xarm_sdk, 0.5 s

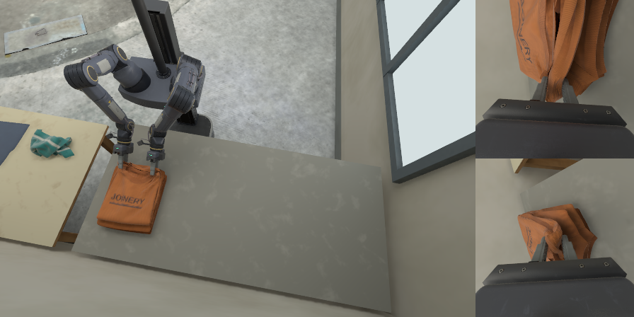R 551 -101 890, 80 -6 -60, -59 7 -80, 28. L 565 74 891, 80 -6 -59, -59 7 -80, 28. Base. Camera 913 522 2069, -38 -1 -92, -12 99 4
right.set_servo_cartesian([551.2, -101.2, 890.3, -126.6, 1.0, -94.9])
right.set_gripper_position(214)
left.set_servo_cartesian([565.2, 73.6, 891.1, -126.4, 1.1, -95.3])
left.set_gripper_position(218)
base.move(0.0, 0.0, 0.0)

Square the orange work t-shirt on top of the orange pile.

right.set_servo_cartesian([516.8, -101.1, 891.0, -127.3, 1.1, -95.0])
left.set_servo_cartesian([530.5, 73.6, 892.5, -127.2, 1.1, -94.9])
base.move(0.0, -0.1, 0.0)
